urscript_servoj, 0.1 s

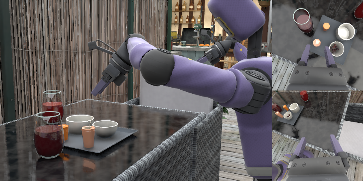R joints 14 70 51 102 -78 90 -13, 363 -361 959, 74 40 -54, 43 -90 -9, 68. L joints 124 46 -93 101 -111 89 70, 498 189 914, 59 23 -78, 30 -95 -6, 40. Torso joints 166. Camera -41 1003 1087, 44 -88 -17, -89 -45 1
servoj([0.2404, 1.2301, 0.8956, 1.7884, -1.3663, 1.5792, -0.2306]) # right
rq_move(0) # right
servoj([2.1656, 0.7945, -1.6220, 1.7557, -1.9385, 1.5609, 1.2134]) # left
rq_move(104) # left
set_torso([0.166])

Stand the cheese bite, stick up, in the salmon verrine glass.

servoj([2.1835, 0.7952, -1.6133, 1.7722, -1.9382, 1.5817, 1.2204]) # left
